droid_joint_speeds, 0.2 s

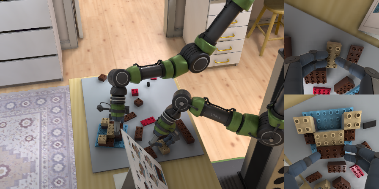R joints -14 29 68 35 -79 116, 642 -23 53, 1 -1 -100, -24 -97 1, 50, tips 0 -32 129, 12 34 131, -12 34 131. L joints -27 -2 106 -29 -76 -134, 472 76 27, 1 0 -100, 94 33 0, 14, tips 0 16 129, 12 -16 131, -12 -16 131. Torso joints 693. Base. Camera 733 989 1200, -14 -72 -68, -98 18 0

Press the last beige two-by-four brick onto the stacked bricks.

[-0.04, 0.05, -0.07, -0.12, -0.02, 0.05, 0.73, 0.000, 0.000, 0.000, 0.000, 0.000, 0.000, 0.000, 0.000, 0.000, 0.00, 0.00, 0.00, 0.00, 0.00, 0.00, 1.00, 0.000, 0.015, 0.013, 0.000, -0.014, 0.009, 0.000, -0.010, 0.009, -0.002, 0.000, 0.000, 0.00]
